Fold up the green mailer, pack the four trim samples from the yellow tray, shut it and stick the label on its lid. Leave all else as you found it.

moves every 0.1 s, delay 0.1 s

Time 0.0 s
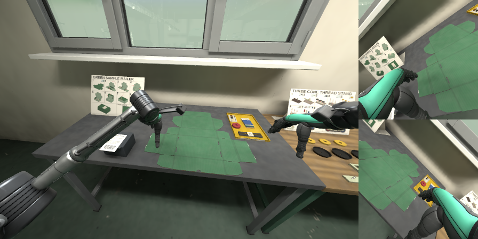C534 R596571322500600500490500600096t515488623i521606624m504606625r487607622l472604602e624563228 L481583343500600500510500400096t515512623i521394624m504394625r487393622l472396602e419569273 E494525

hold
B503499497
B509496489
B518492479
B526489469
B532486462
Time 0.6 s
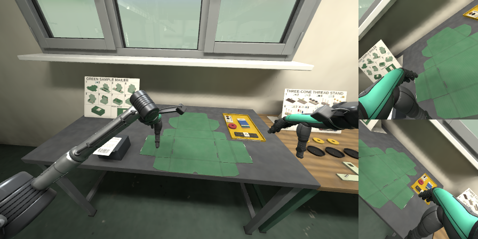C534 R596571322500600501490499600096t515488623i521606624m504606625r487607622l472604602e624563229 L481583343500600501510501400096t515512623i521394624m504394625r487393622l472396602e418569272 E494525

L501501502 B535484457
B536483456
B535484458
R500499499 B531486463
B524490471
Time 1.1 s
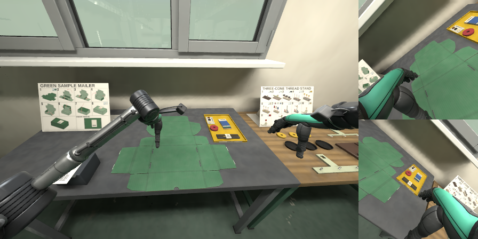C534 R596571322500600500490500600096t515488623i521606624m504606625r487607622l472604602e623563228 L481583343500600500509500400096t515512623i521394624m504394625r487393622l472396602e417569270 E494525

B515494481
hold
hold
hold
hold
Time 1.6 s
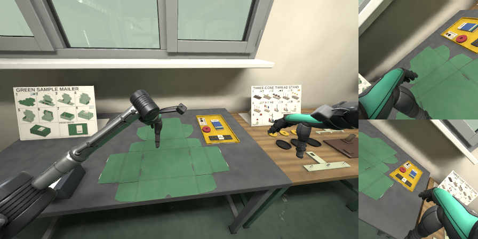C534 R596571322500600500490500600096t515488623i521606624m504606625r487607622l472604602e624563228 L481583343500600500509500400096t515512623i521394624m504394625r487393622l472396602e419569273 E494525

hold
hold
hold
hold
R500498499 L500498499
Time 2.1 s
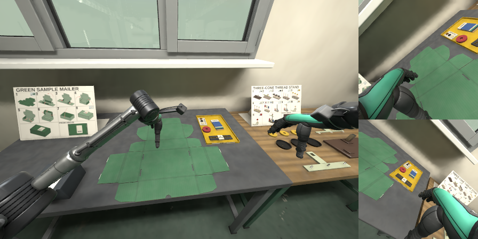C534 R596571322500600500490500600096t515488623i521606624m504606625r487607622l472604602e624563228 L481583343500600500510500400096t515512623i521394624m504394625r487393622l472396602e419569273 E494525

R500492499e496502503 L500491500e509503496
R500482499501500500500e493499506 L500481500501500500500e517501492
R500474499e492493507 L500475499e521495489
R500475499e493487506 L500476498e520492489
R500480500e493487504 L500481499e520492489
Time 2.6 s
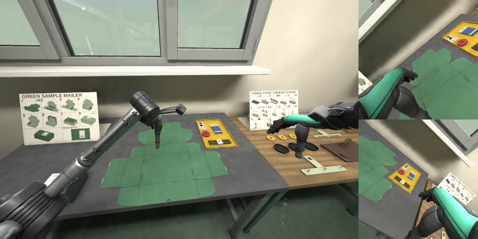C532 R595571325500600501490499600096t515488623i521606624m504606625r487607622l472604602e622569233 L480583346500600501510501400096t515512623i521394624m504394625r487393622l472396602e423576274 E494525

R500489501499500500500e493493504 L500490501499500500500e519498490
R500498502e494501503 L500499501e515504493
Re497504503 Le508506497
hold
hold
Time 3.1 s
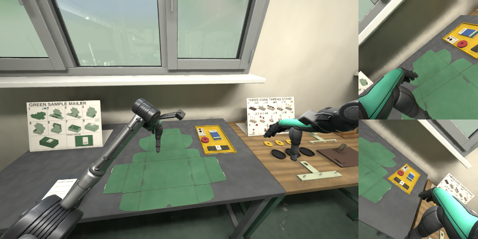C531 R595574328500600500490500600096t515488623i521606624m504606625r487607622l472604602e619573238 L480586349500600500510500400096t515512623i521394624m504394625r487393622l472396602e431582272 E494525

hold
E500501
E505516
E512543
L500500500 E521572
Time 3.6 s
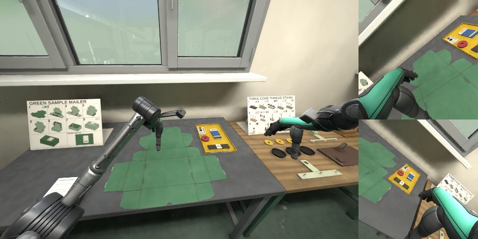C532 R596573327500600500491500600096t515488623i521606624m504606625r487607622l472604602e619573237 L481585349500600500509500400096t515512623i521394624m504394625r487393622l472396602e431581273 E494526

E525586
E522576
hold
hold
hold
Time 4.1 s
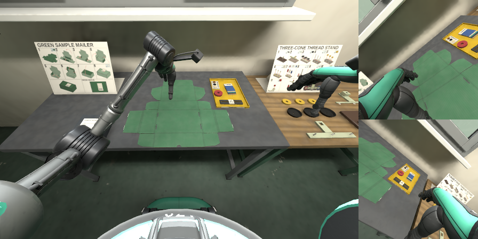C552 R606564322500600500501500600096t515488623i521606624m504606625r487607622l472604602e620564230 L494577355500600500499500400096t515512623i521394624m504394625r487393622l472396602e437573284 E500546

hold
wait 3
Lt502499500i500499499
Lt527482502i501494497m500494499r500498500
Lt554452492i503477488m500480496r499489496l498497498
Lt556424473i504470481m500466487r497476488l495493495
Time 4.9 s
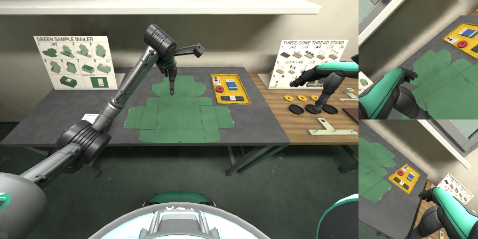C553 R606564321500600500501500600096t515488623i521606624m504606625r487607622l472604602e620564229 L494576355500600500499500400096t531503625i522391622m504390625r487392621l472396602e437572284 E500547

Lt525412455i504473480m500467484r496472483l491486489
Lt489428458m500478486l490484486
Lm500489491r498488490l493489489
Lt488484489m501492492r499492492
Lt492494497i500499499r499494494l499499499
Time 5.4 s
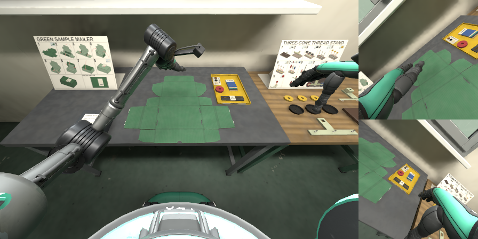C553 R606564321500600500501500600096t515488623i521606624m504606625r487607622l472604602e620564229 L494576355500600500499500400031t564402577i526359601m504352607r483361604l462381590e437572284 E500547

Rt502501500i500501499 Lt495498500l499497497
Rt527518502i501506497m500506499r500502499 Ll500499498
Rt554548492i503523488m500519496r499511496l498503498 Li500499499
Rt557576473i504530481m500534487r497525488l495507495
Rt525588455i504527480m500534484r496528483l491514489 Ll499496495
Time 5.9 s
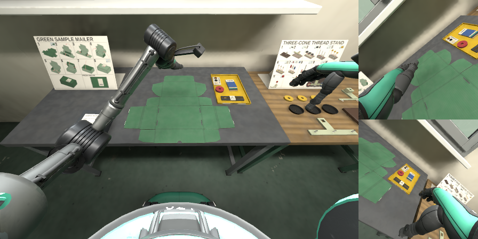C553 R606564321500600500501500600094t543505625i522614620m504614624r487610620l472605602e620564229 L494576355500600500499500400029t555396575i526358600m505346602r482355598l461381590e437572284 E500547

Rt489572459m501526482l490516486 Li501499499
Rr498510492l493511489
Rt483517491i501503496m500506493r499507494
Rt491505498i501503496r499506495l499501499 Li500499499
R497502501t496502499r499505495l499503497 L497501500
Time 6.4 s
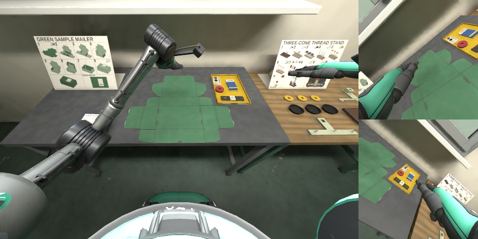C553 R606564321500600500501500600030t560602575i526641600m505652603r483640602l461619590e620564229 L494576355500600500499500400030t555397575i527357598m505346602r482355598l461380589e437572284 E500547

R491508506499498500500l499504495 L490506499499502500500
R483515513497496499500r500501499 L480511497498504500500i500500499
R476522521496494499500 L471516496496506500500
R470527526496492499500 L464520496495506500500
R466531528496492499500r500500499 L461523496495507500500i500501500
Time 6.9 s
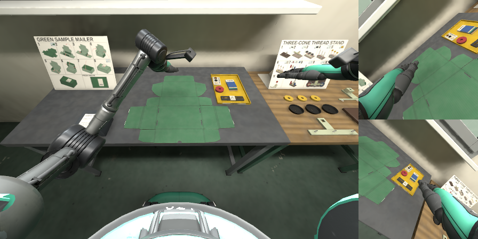C553 R600569326501600497496503600028t556604574i527641600m504653602r482645597l460621588e621561232 L487580354500600498494498400029t555397575i527358600m505346602r482355598l461380589e431575281 E500547

R465532529497492499500e490506532 L459524495495507500500i500497496
R464532529497491500500r500500499 L458524495495508500500
R463532530496491500500r500500501 L457524494495508500500
R464532530496491499500r500500501 L456525495495508500500
R464533530497491499500 L457525495495508500500i500501500
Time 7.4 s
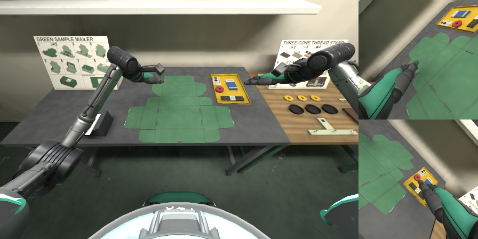C553 R584585340503599489482511598028t556604574i527641600m504653602r482645597l460620588e616563248 L467592351499599489481489402029t555397575i526359600m505346602r482355598l461380588e417578272 E500547

R463533530497491499500 L457525495495508500500i500497496
R463533530496491499500 L458524494495507500500
R463532530496491499500 L459524494495507500500
R465531529497492499500r500500499 L461522495495507500500i501497496
R468528526497493499500 L465520496496506500500i500501500
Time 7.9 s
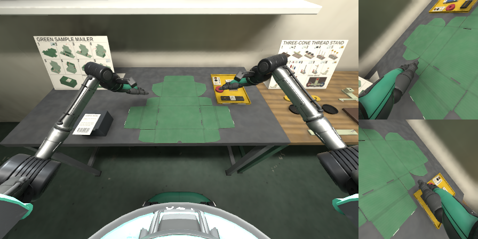C553 R566602355507598481467520592028t556604574i527641600m504653602r482645598l460620588e601570266 L446605349497598481468481407029t555397575i526359600m505346602r482355598l461379588e406578263 E500547

R473523522498494499500r500500499 L471516496497505500500i501497496
R480517517499495500500r500499500 L478513497497504500500
R486511511500496500500r500499500 L485508498498503500500
R493506506500498500500r500504495 L493504499i500497496
L498501499i500501500
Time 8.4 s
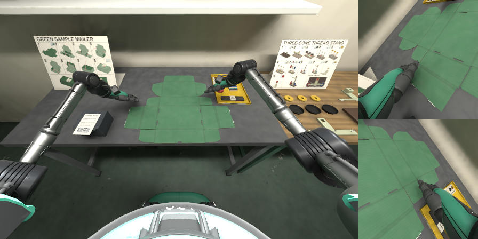C553 R554613365510597478459525588028t556604574i527641600m504653602r483640604l460620588e588570276 L432612347495597476460476412029t555397575i527359600m505346602r482355598l461379588e401577259 E500547

Li500497496
hold
hold
hold
R500505501r500499500 L501505501i500501500
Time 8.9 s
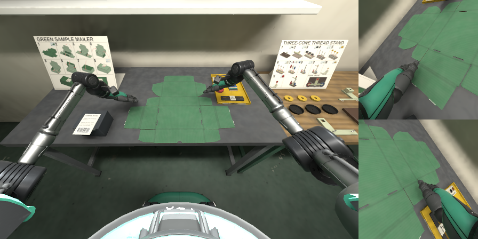C553 R554613365511597478458525587028t556604574i527641600m504653602r483642601l460621588e587570277 L432613347495597476460476412029t555397575i526359600m505346602r482355598l461379588e401577259 E500547

R500512503r499503496 L501512502i500498497
R500519504 L501520503l500501500
R501521505 L501522504
R501517503 L501518503500500501500i501496495l499498497
R500510502r500503496 L500511501l499496495
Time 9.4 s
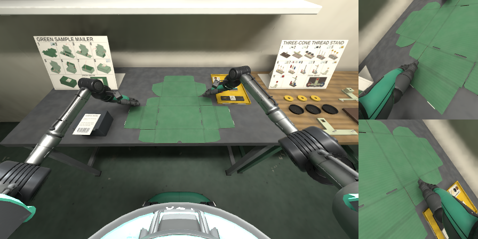C553 R554621367511597478458525587028t556604574i527641600m504653602r482642601l460621588e585571277 L432620348495597475460476412028t555397575i526360601m505346602r482355598l461382591e403578259 E500547

R500506500r500499500 L500506500
R500505500r500503496 L500506499i500501500
R500506500 L500506500i500497496
R500506500 L500506500
L500504500
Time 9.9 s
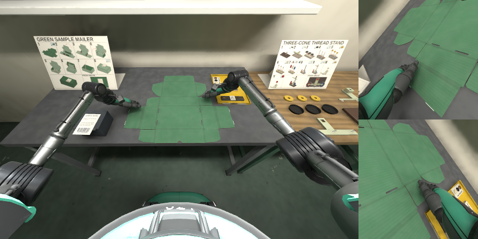C553 R554624367511597478458525587028t556604574i527641600m504653602r483642602l460621588e584572277 L432624349494597476460475412028t555397575i526361602m505346601r482355598l460380589e404579259 E500547

R500501499m500500501 L500502499m499501501
R500500496 L500501495
R500501492 L500501492i500501500
R500501490m501499501 L500501489i500497496
R500500488m501498502 L500500488m500503503
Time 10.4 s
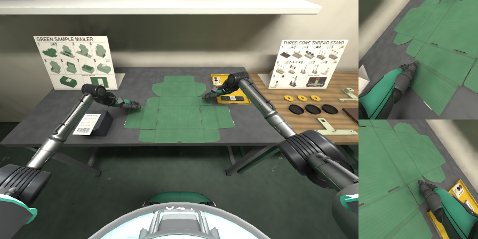C553 R554625365511597478458524588029t556604574i527641600m504655601r483642601l460621588e585573276 L432625347494597477460476411029t555397575i526360601m504345600r482355598l460380588e403580257 E500547

R500500483m501498502 L500500483i501496495
R500500477m501499500 L500500478i501500500m501503504
R500500470m501499501 L500501470i501497496
R500500465m501498502 L500500465i500501500
R500500462 L500500461i500497496
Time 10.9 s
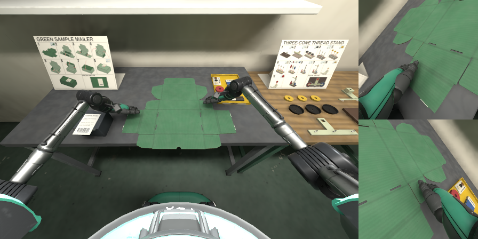C553 R554625353511597479458524588029t556604574i527641600m504654601r483642601l460621588e593577265 L432625334494597477460477411029t555397575i527360601m504345601r482355598l460379588e397580246 E500547

R500500462 L500500461
R500500463 L500501463i500496496
R500500466m500498502 L500501466i500496496
R500500472 L500501471
R500501480m500498503 L500501478i500498497m501503503
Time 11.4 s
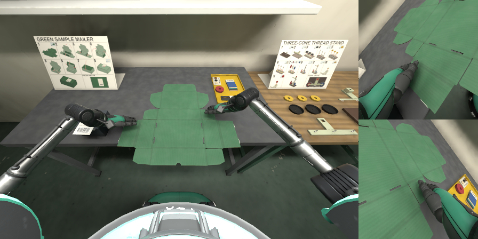C553 R554625337511597479458524588028t556604574i527641600m505653602r483642601l460621588e601579254 L432625319494597477460477411030t555397575i526357598m504346601r482355598l460379588e390577233 E500547

R500501489m500499502 L500501488
hold
Lm501504504
Rm501498502
hold
R500496500 L500496500
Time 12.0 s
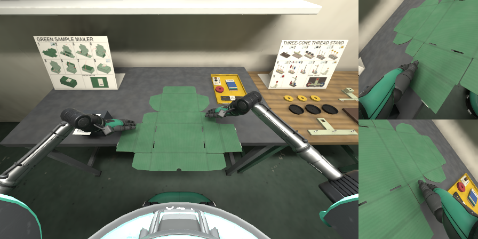C553 R554625333511597479458524588029t556604574i527641600m504654602r483642601l460621588e603578251 L432625314494597477460476411029t555397575i526358599m505346601r482355598l460379588e388575228 E500547

R500489502 L500489501m500504504
R506487503501497502500 L499483499501504500500m500504504
R517492503504492504500m500501499 L499480494504511500500m500499499
R526499502506489505500 L501482487506517500500m500497497l500501500
R529502502507488506500 L505485484507519500500
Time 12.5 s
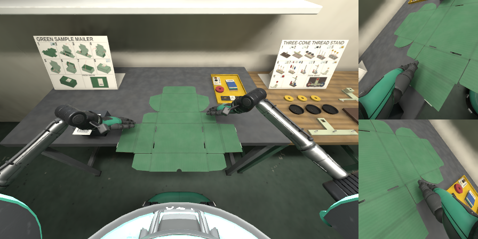C553 R556621334509598481454521586028t556604574i527641600m505652603r483642601l460621588e606577250 L432619313493597479454478414027t555397575i526358599m505350605r482355598l460379588e387572228 E500547

R529503503507487506500 L514493482507519499500l500498497
R529503503507487506500 L524501480507518498500
R528503503507487506500 L532507479507518497500m500499499
R527503503507488506500 L536509478507518496500l499497496
R525504504508488506500 L537510478507518496500
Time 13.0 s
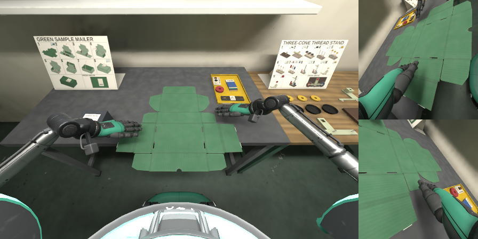C553 R570623335502600494434506575029t556604574i527641600m505653602r483642601l460621588e613571242 L440617305491599494429489431029t555397575i526358599m505347602r482355598l461380589e384568220 E500547

R522506506508488506500 L536510478507518496500
R516509509508487506500 L536511479507518496500
R508512513509488505500 L536510479507518496500
R503515515509488505500 L534514481508517496500
R501517516509488505500 L530518484508515497500
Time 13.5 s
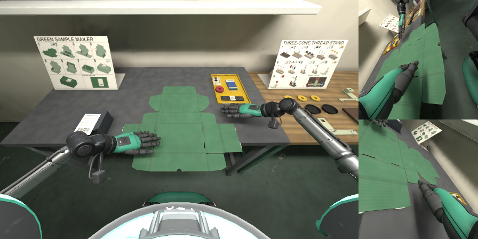C553 R579626340492599508420488559029t556604574i527641600m505653602r483642601l460621588e612573242 L458622295497600509410502456029t555397575i526358599m505347602r482355598l461380589e385570216 E500547

R501516516509489505500 L524522489507511498500
R501515515509489505500 L517521494506508498500
R501514514508490504500 L510519498505504499500
R500513512507491503500 L504515500
R500510510506493503500 L501514501
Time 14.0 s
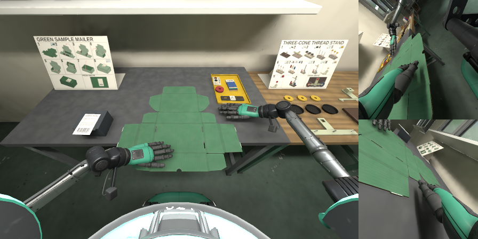C553 R579634348480596520412473540029t556604574i527641600m505653602r483642601l460621588e603579251 L470631290503598521404509473029t555397575i526358599m505347602r482355598l461380589e389574214 E500547

R500508508505495502500 L500513501i501499498
R501505505503497501500 L500511501i501499498
R500503502501498501500 L500506501i501498497m499501502
Li500500499
R500499500500500500500 Lm500502503
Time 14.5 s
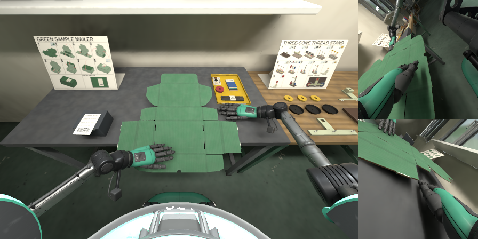C553 R579638351475594525410468530029t556604574i527641600m505653602r483642601l460621588e599579257 L470637291504598521404510473029t555397575i527359600m505345600r482355597l460380588e390576214 E500547

Li500500499m500501501
R501500500 Li500496495
R498500501
R489501502500498500500 Li500495494m500502502
R477501503501497501500
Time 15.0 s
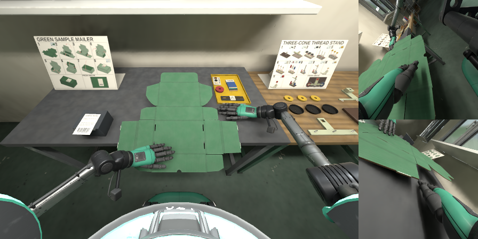C553 R579638351475594525410468530029t556604574i527641600m505653602r483642601l460621588e598579257 L470637291504598522404510473029t555397575i526360601m504345600r482355597l460379588e390576214 E500547

R463502505501495502500 Lm500503503
R453502506501493503500
R447502508501492503500 Li501500500
R445502509501492502500e479502517 Lm499503504
R444502509501491502500 Li500500499
